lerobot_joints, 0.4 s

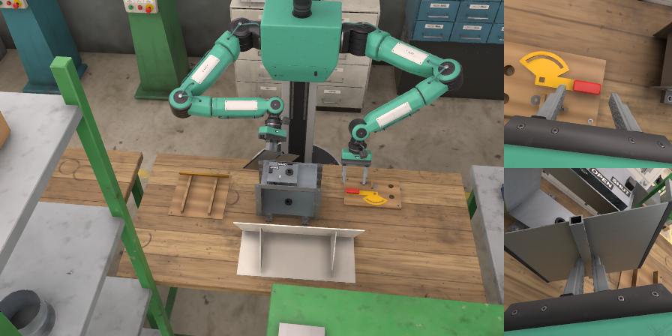R joints 72 33 -96 129 -164 95 50, 539 -84 137, 80 -1 -60, 43 -69 58, 14. L joints 99 51 -123 119 -126 58 82, 566 248 74, 42 0 -91, 0 -100 0, 68. Torso joints 683. Base. Camera 1870 55 1579, -66 -11 -75, -12 99 -4
{"right_j1.pos": 72.5, "right_j2.pos": 33.0, "right_j3.pos": -96.0, "right_j4.pos": 129.5, "right_j5.pos": -163.9, "right_j6.pos": 95.2, "right_j7.pos": 50.3, "right_grip.pos": 12, "left_j1.pos": 99.4, "left_j2.pos": 50.9, "left_j3.pos": -123.1, "left_j4.pos": 119.5, "left_j5.pos": -125.9, "left_j6.pos": 58.4, "left_j7.pos": 82.2, "left_grip.pos": 62, "t1.pos": 683.0, "forward.pos": 0.0, "left.pos": 0.0, "turn_left.pos": 0.0}

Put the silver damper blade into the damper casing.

{"right_j1.pos": 79.5, "right_j2.pos": 23.8, "right_j3.pos": -106.9, "right_j4.pos": 125.2, "right_j5.pos": -163.8, "right_j6.pos": 96.3, "right_j7.pos": 79.2, "right_grip.pos": 0, "left_j1.pos": 99.3, "left_j2.pos": 50.9, "left_j3.pos": -123.2, "left_j4.pos": 119.5, "left_j5.pos": -126.0, "left_j6.pos": 58.3, "left_j7.pos": 82.3, "left_grip.pos": 62, "t1.pos": 683.8, "forward.pos": 0.1, "left.pos": 0.0, "turn_left.pos": 0.0}
